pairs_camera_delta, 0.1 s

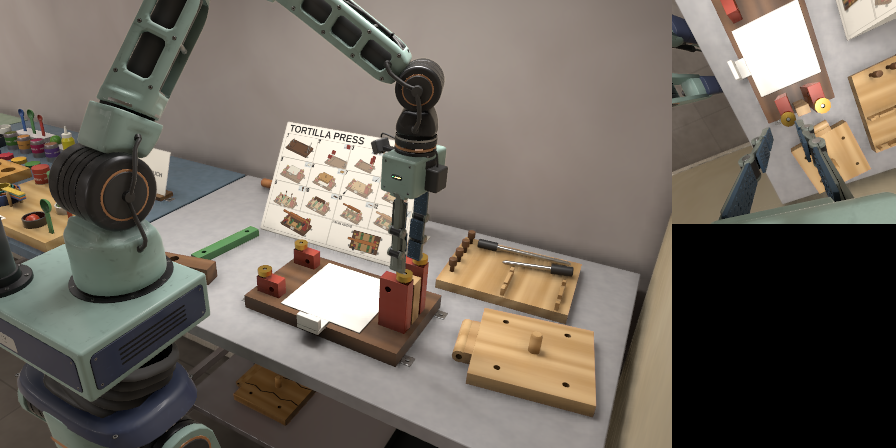R 119 49 903, -1 89 46, 63 -35 69, 41. Base. Camera 1500, 0 -89 -45

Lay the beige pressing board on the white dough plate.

position x=+51 y=+13 z=-3 rotation rx=+0.2 ry=+2.5 rz=+0.5 | base forward=+0 left=+0 turn_left=+0.0
